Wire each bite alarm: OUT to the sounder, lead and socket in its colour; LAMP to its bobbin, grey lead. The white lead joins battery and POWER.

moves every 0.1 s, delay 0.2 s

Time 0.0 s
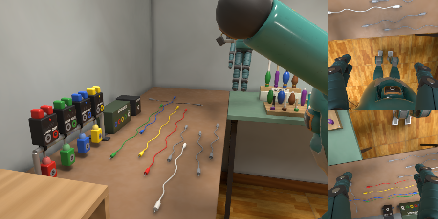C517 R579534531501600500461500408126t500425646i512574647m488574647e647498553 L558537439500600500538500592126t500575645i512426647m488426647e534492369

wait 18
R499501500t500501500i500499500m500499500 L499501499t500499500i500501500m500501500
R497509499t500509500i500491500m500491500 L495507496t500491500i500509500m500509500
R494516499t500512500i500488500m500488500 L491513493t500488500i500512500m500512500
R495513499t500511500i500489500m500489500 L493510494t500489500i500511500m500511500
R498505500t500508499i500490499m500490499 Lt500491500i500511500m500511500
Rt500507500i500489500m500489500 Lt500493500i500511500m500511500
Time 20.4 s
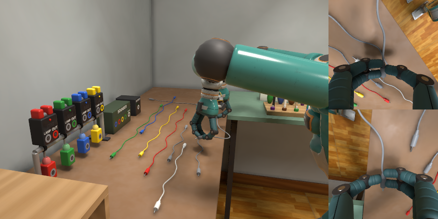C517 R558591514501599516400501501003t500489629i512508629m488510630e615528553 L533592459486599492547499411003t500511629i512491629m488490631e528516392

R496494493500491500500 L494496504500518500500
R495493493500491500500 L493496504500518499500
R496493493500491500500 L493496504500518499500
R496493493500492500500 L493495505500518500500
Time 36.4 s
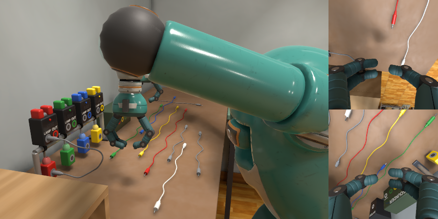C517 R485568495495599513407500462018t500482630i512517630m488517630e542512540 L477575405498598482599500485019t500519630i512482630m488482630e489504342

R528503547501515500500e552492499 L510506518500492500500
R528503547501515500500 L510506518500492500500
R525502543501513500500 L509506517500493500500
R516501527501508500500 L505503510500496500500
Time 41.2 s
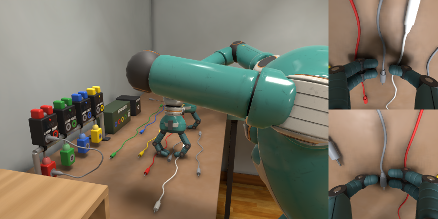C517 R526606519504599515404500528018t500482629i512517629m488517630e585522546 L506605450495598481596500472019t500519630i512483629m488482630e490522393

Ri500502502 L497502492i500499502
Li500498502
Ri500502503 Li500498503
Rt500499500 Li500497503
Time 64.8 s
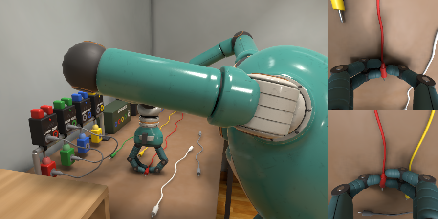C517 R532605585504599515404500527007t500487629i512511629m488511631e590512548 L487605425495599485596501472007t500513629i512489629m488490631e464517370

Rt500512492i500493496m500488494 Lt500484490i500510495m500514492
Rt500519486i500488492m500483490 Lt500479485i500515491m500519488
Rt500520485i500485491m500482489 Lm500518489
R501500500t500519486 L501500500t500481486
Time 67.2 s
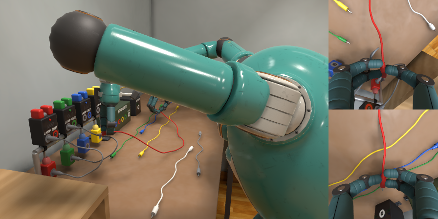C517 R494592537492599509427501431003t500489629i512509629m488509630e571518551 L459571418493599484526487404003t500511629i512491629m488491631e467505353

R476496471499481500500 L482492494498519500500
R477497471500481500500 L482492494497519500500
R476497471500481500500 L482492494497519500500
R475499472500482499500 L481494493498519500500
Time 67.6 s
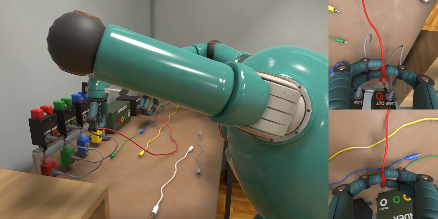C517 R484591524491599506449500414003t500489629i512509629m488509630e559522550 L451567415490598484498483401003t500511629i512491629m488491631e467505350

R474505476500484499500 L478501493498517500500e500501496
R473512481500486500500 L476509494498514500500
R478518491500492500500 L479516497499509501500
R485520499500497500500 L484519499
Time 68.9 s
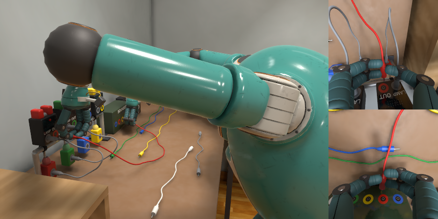C517 R467598512490600502478500403003t500489629i512509630m488509630e539530544 L437572412485598484468480408003t500511629i512491629m488491631e466509349

hold
hold
hold
hold
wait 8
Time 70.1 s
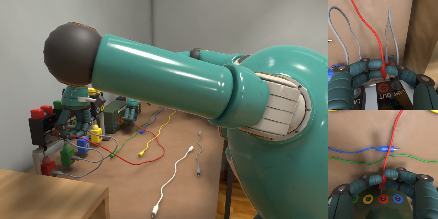C517 R467598512490600502478500403003t500489629i512509630m488509630e539530544 L437572412485598484468480408003t500511629i512491629m488491631e466509349

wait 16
R499500501500498499500 L499499501
R496500501500496498500 L497499501500501500500
R495500501500495498500e493496496 L496498502
R495500502500495498500e495496497 L495498502500502500500
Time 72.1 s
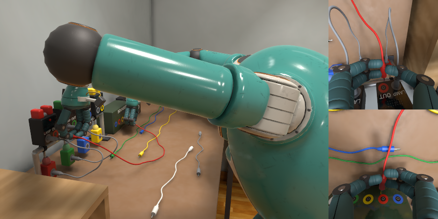C517 R467598512491600502479500402002t500489629i512509630m488509630e539530544 L437572412485598484468480408003t500511629i512491629m488491631e466509349

R495499502501494498500e495499497 L496498502
R495500501501494498500e492504496 L496498501499502500500
R494500501500496499500e494503497 L496499501
R495501502e496503498 L496501501
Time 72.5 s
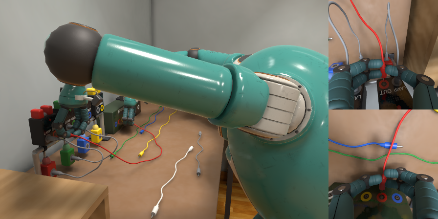C517 R465598513494600502486501401002t500489629i512509630m488509630e536529543 L435571413485598484466480408003t500511629i512491629m488491631e466509350

R495500502e497499498 L495500501
R495502502e495499497 L495501501
R495501501e497500498 L495501501
R495498501e496502498 L495501502
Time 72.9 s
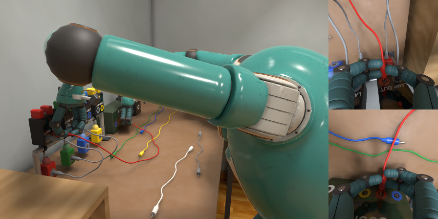C517 R463598514495600502490501401002t500489629i512509630m488509630e534530542 L433571413485597483465479409003t500511629i512491629m488491631e466510352

R495496502 L495499502
R494496502t500516489i500488493m500485492 L495499502
R493496502t500518486i500485491m500482489 L494499502t500482487i500514492m500517490
R492498502t500520484i500484490m500480488 L493500502t500480485i500515491m500519488
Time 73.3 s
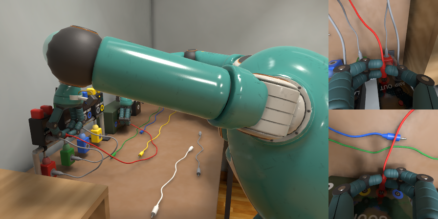C517 R461598514495600502490501400003t500489629i512509630m488509630e533531541 L431571414485597483465479409003t500511629i512491629m488491631e466510353

R492498502i500483490 L493499502t500479484i500516490m500520487
R490497502t500521484 L491499502
R488497503m500480487 L490499503
R488497504 L491499503
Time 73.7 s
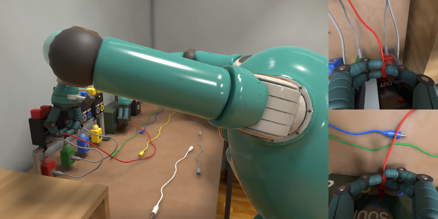C517 R460598514496600502490501400002t500489629i512509630m488509631e531531540 L430571414485597483465479409003t500511629i512491629m488491631e465511354

R488498504 L492499503
L492499503501500501500
hold
hold
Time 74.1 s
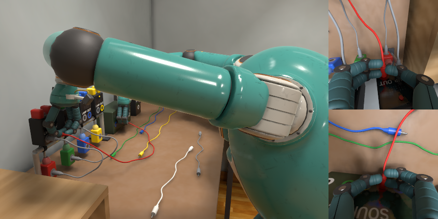C517 R459597515496600502490501400002t500490630i512509630m488509632e530531539 L429571414485597483465479409003t500511629i512491629m488491631e465511355

R495500501500500501500t500519485i500484491m500482488 L496500501500500500500t500481485i500514491m500518488
R500500500500500500500t500509492i500494496m500492494 L499500500t500491492i500505496m500508494e501495500
Rt500497499i500504500m500504498 L500500500t500503499i500495500m500496498
Rt500492500i500508501m500508499 Lt500507500i500491501m500492499
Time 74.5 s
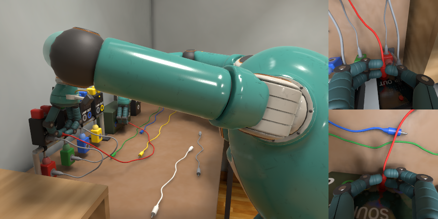C517 R459597515496600502490501400002t500490630i512509630m488509632e530531539 L429571414485597483464479409003t500511629i512491629m488491631e465511355

Rt500491500i500509501m500509499 Lt500508501i500491502m500491500
R501498500i500508501 L501498501t500507501
R505490499t500497500i500503500m500503500 L506489501t500506501i500498501m500497501
R509481497500502500500t500500499 L512480501500498500500t500502500
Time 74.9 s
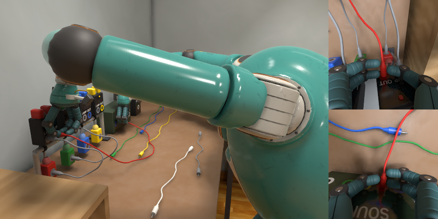C517 R459597515496600502490501400014t500483630i512515630m488515630e531531540 L429571414485597483465479409014t500516629i512485630m488485630e465510354

R513479495500507501500t500501500m500499500 L518479501501492500500t500499500m500501500
R516482494500512501500 L520484501502486499500
R515488494500515501500 L519490500502482499500t500498500
R513493494500516501500 L518495500502481500500
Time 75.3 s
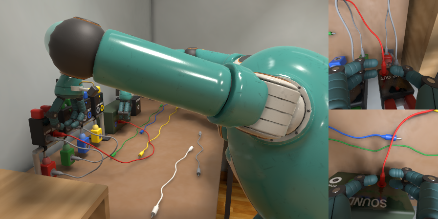C517 R462591514496600502486501401020t500481629i512518630m488518630e534528541 L433564415485597483469479407021t500521629i512482631m488482631e467507354

R513496494500517501500 L517498500502482501500
R513497495500517501500e507493503 L516498500502482501500e503493496
R513498494500517500500 L516498500502481500500
R512497494500517501500 L517499499502481500500
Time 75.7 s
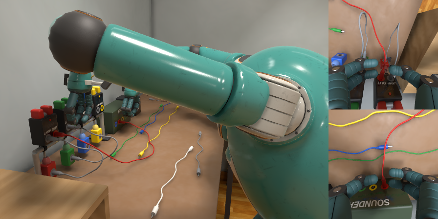C517 R468587511494600504463501407019t500481629i512518630m488517630e538525543 L441562415489598483495482402019t500519629i512482631m488483631e467505352

R512497494500517501500 L516502499502482501500
R512497494500517501500 L516503500502482501500
R513497494500517501500 L516504500502482501500
R513496495500516501500 L517504500502481501500
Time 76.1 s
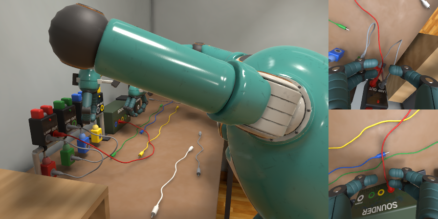C517 R473586508494600506441501419019t500481629i512518630m488517630e541523544 L448561415492598483522486404019t500519629i512482631m488483631e468503351

R512496495500516500500 L517504500501481501500
R512497494500517500500 L516505500501482502500e502495499
R512498494501517501500 L516505500501482502500
R513497494501517501500 L516505500501481502500
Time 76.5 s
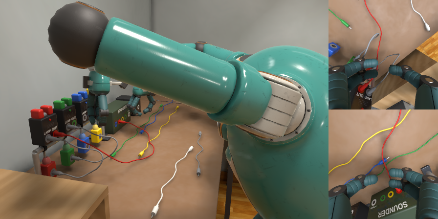C517 R479584506494599508423501436019t500481629i512518630m488517630e543522545 L455563415494599484548489413019t500519629i512482631m488483631e469502349

R513497494501517500500 L517506500501481501500
R512497494500517500500 L517507500501482502500
R512497494500517500500 L516509500500482502500
R513497494501517500500 L516512500500481502500
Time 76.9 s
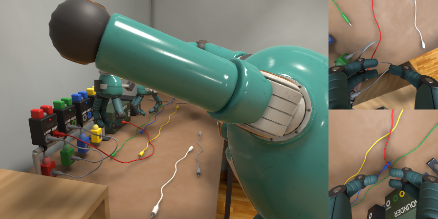C517 R484583504495599511409500458019t500481629i512518630m488517630e544521545 L463565415495599484570492429019t500519629i512482631m488483631e469501349

R512497494501517500500 L516515500500481502500e500499503
R512497494501516500500e500494499 L516516499500482502500e500499503
R512497494501516500500 L516516500500482502500e499501505
R512497494501517500500 L517516500500481502500e498503505
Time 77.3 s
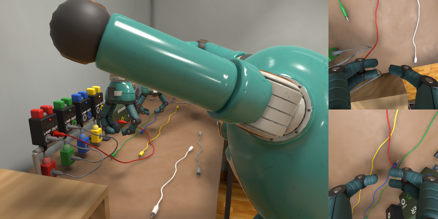C517 R489582501498599514402500482019t500481629i512518630m488517630e544520545 L469570414495598483587495451019t500519629i512482631m488483631e469500350

R512497495501517500500 L517517500500481502500e498503506
R512497495501516500500 L515516500499483501500e499500507
R508498497501510500500 L509510500500489501500e500500506
Le500500501
